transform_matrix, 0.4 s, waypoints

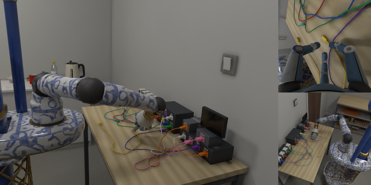R 489 -63 53, -6 70 -71, 6 -71 -70, 29, tips 0 -22 146, 19 11 146, -19 11 147. Base. Camera 59 -1050 547, 38 88 -27, 92 -39 4
matrix: 0.997 0.055 -0.059 0.489 0.080 -0.712 0.697 -0.063 -0.003 -0.700 -0.714 0.053; gripper: 0.029; thumb: 0.000 -0.022 0.146; index: 0.019 0.011 0.146; middle: -0.019 0.011 0.147
base: 0.000 0.000 0.000

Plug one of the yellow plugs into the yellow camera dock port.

matrix: 0.996 0.064 -0.068 0.489 0.094 -0.713 0.695 -0.023 -0.004 -0.698 -0.716 0.030; gripper: 0.028; thumb: 0.000 -0.022 0.147; index: 0.020 0.011 0.147; middle: -0.019 0.010 0.146
